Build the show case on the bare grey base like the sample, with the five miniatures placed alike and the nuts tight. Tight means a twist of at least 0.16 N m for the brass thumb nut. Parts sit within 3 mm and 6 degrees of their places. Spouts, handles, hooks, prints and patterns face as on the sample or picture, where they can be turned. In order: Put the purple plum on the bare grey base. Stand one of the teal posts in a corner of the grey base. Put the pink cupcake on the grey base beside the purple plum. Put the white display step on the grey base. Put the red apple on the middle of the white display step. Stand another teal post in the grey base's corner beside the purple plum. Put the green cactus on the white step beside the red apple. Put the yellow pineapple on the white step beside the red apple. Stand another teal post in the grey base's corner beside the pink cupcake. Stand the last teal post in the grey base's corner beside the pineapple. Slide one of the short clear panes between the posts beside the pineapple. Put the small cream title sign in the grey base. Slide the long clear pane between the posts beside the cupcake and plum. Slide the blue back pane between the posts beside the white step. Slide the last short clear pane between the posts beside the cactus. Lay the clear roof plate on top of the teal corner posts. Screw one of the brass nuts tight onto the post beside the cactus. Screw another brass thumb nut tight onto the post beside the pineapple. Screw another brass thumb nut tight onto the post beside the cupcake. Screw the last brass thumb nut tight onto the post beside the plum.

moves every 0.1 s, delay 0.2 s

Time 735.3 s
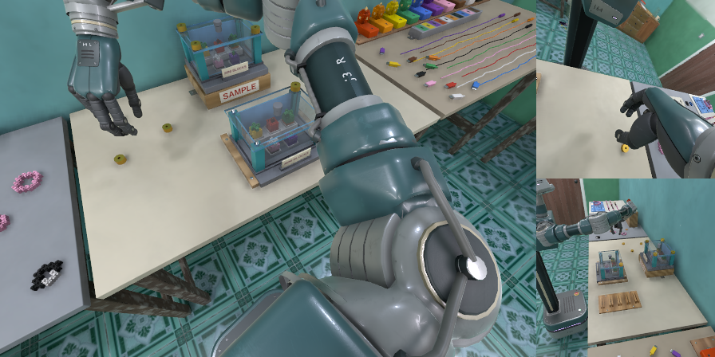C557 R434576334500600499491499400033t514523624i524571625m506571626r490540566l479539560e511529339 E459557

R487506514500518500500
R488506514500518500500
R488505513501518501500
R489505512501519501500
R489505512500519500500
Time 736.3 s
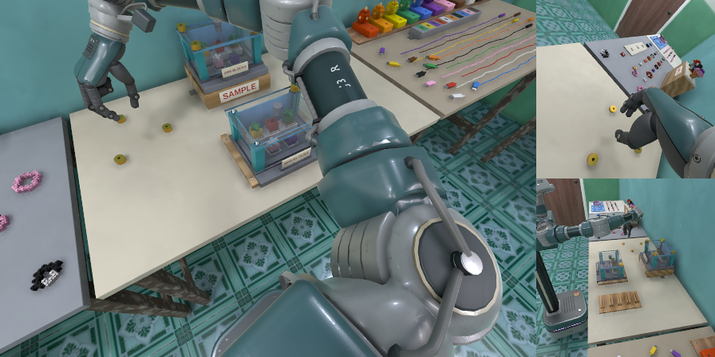C557 R420583350500600499429500429033t514523624i524571625m506571626r490540566l479539560e511533340 E459557

R489504511500518500500e499496498
R489504512500518501500
R488505512501518500500
R488505513501518500500
R487505513500519500500
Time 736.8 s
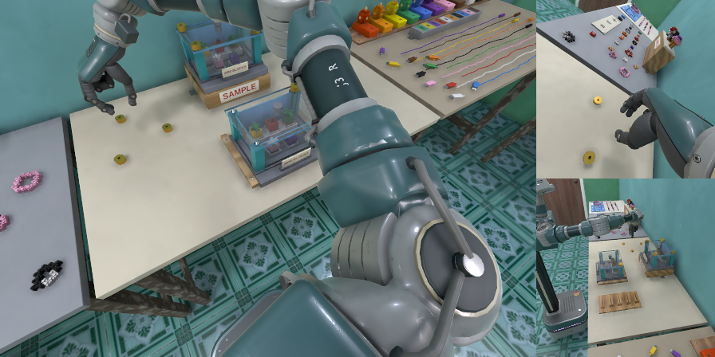C557 R414586358500600499410500457033t514523624i524571625m506571626r490540566l479539560e510532340 E459557

R488506514500519500500
R487506514501518500500
R487506515501518500500e486497495
R486507516500518500500e483498493
R485512516500518500500
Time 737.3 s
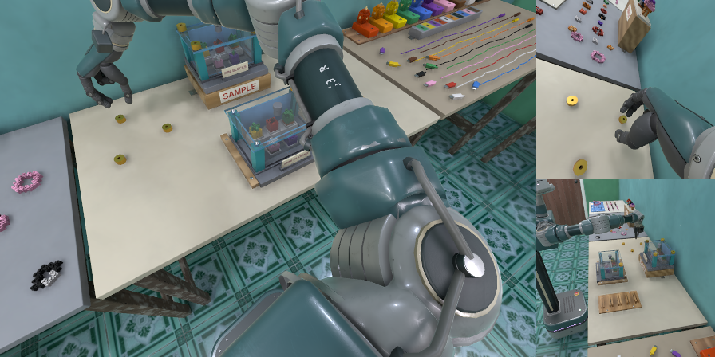C557 R408589366500600500400500490033t514523624i524571625m506571626r490540566l479539560e506531338 E459557

R486517515501518500500
R491519509501513500500e489513498
R497518503501508500500
R500512500
hold
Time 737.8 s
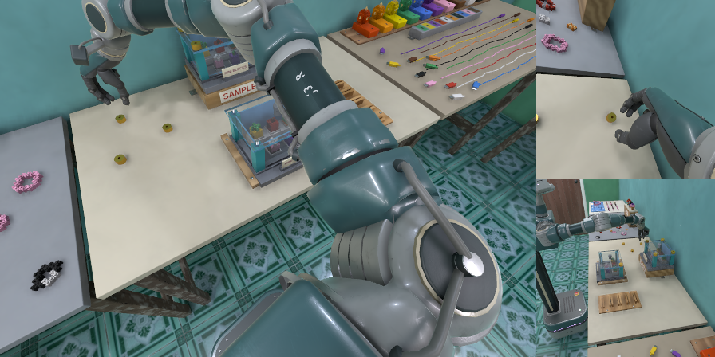C557 R401597374500600500402500522033t514523624i524571625m506571626r490540566l479539560e498533336 E459557

hold
R500499498500500500500
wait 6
R501499498
hold
hold
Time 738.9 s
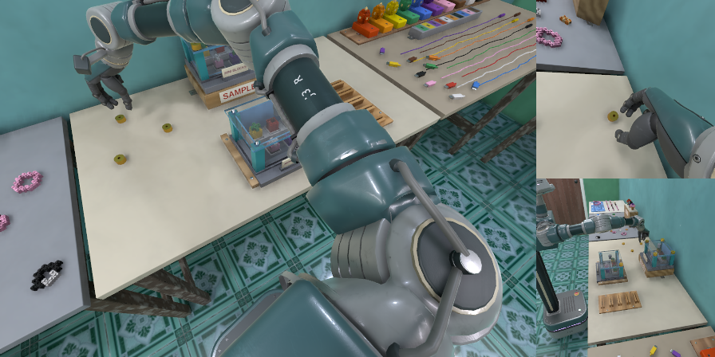C557 R400600375500600500403500525033t514523624i524571625m506571626r490540566l479539560e498534336 E459557

hold
R493508497
R486517494
R487524494
R492522496
R497514498
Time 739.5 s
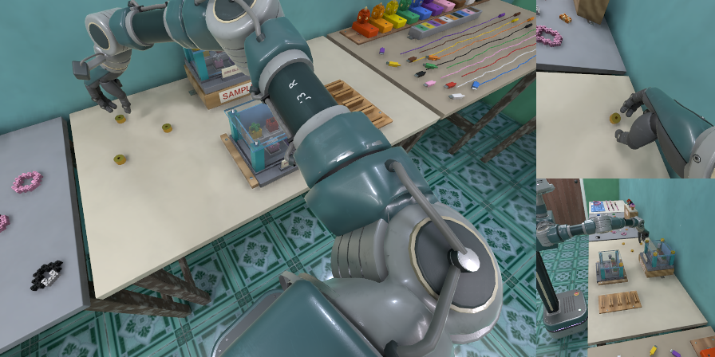C557 R398603374500600500403500525033t514523624i524571625m506571626r490540566l479539560e494537335 E459557

hold
R501502498m500501500
Rt501500500
Rt501503500i500497500m500497500
R501501499t500505500i500495500m500495500
R500500498i500495500m500495500
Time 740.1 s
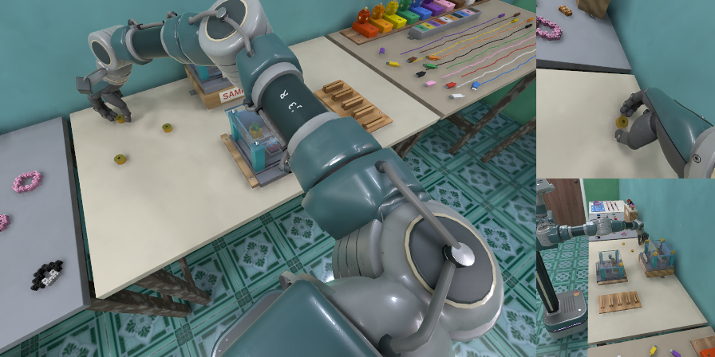C557 R395609373500600500403500525033t515523624i524571625m506571625r490540566l479539560e492542334 E459557

R500500498t500505500i500495500m500495500
Rt500505500i500495500m500495500
Rt500505500i500495500m500495500
Rt500506500i500495500m500495500
Rt500501500m500499500
